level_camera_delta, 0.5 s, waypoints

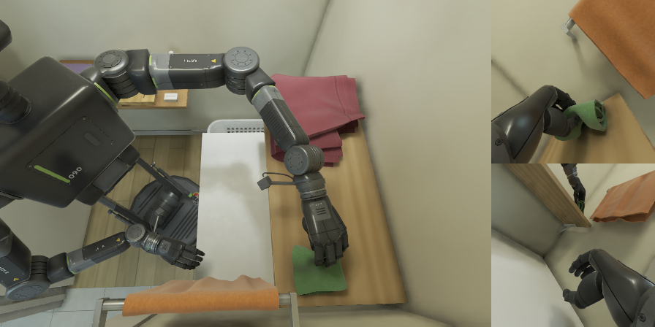R -152 896 17, 74 62 -27, 58 -79 -21, 35, tips 15 22 124, 21 71 125, 4 72 125, -13 73 122, -28 74 109. L 180 564 10, 18 79 -59, -13 62 78, 5, tips 15 -43 122, 22 -63 125, 4 -63 126, -12 -58 122, -28 -59 109. Base. Camera 987, 2 92 39, 100 -3 0

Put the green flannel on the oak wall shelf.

R500500500500500500501t500500500i500500500m500500500r500500500l500500500 L496529513514504496495t503481491i499516494m500508497r499501499l500500500 B500500500
